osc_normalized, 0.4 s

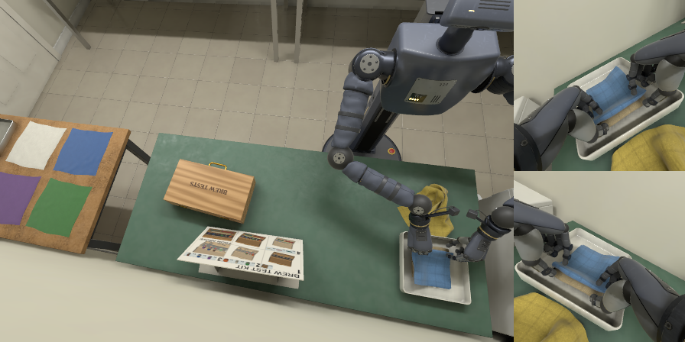R 608 90 844, 4 30 -95, 99 8 7, 10, tips 15 29 124, 15 64 125, 6 44 74, -10 40 66, -21 39 60. L 611 189 845, 3 -30 -95, -99 12 -7, 9, tips 15 -29 124, 15 -65 125, 7 -43 74, -10 -40 66, -22 -39 59. Base. Camera 782 -423 1960, -33 -15 -93, -16 98 -10

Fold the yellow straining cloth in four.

[-0.015, -0.003, 0.058, -0.006, 0.048, -0.006, 0.79, 0.000, 0.000, 0.000, 0.000, 0.000, 0.000, 0.000, 0.000, 0.000, 0.000, 0.000, 0.000, 0.000, 0.000, 0.000, -0.021, 0.002, 0.056, 0.004, 0.044, 0.000, 0.80, 0.000, 0.000, 0.000, 0.000, 0.000, 0.000, 0.000, 0.000, 0.000, 0.000, 0.000, 0.000, 0.000, 0.000, 0.000, 0.000, 0.000, 0.000]
